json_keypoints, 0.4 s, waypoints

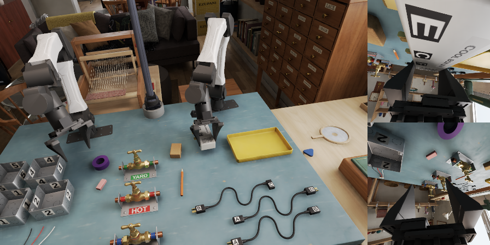R 328 -272 927, 46 26 -85, -57 82 -6, 75. L 320 164 828, 63 -4 -78, 6 100 0, 56. Camera 906 -16 1432, -76 13 -63, 23 97 -8
{"right": {"points": [272.2, -303.3, 1028.3, 355.0, -310.6, 929.5, 300.4, -233.0, 923.8]}, "left": {"points": [244.7, 169.4, 921.7, 322.2, 202.1, 828.2, 317.3, 126.6, 828.4]}}

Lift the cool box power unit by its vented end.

{"right": {"points": [245.4, -223.5, 1038.8, 331.0, -208.6, 943.3, 262.3, -143.1, 939.3]}, "left": {"points": [236.2, 182.6, 935.5, 319.1, 176.3, 843.0, 287.4, 118.8, 841.8]}}
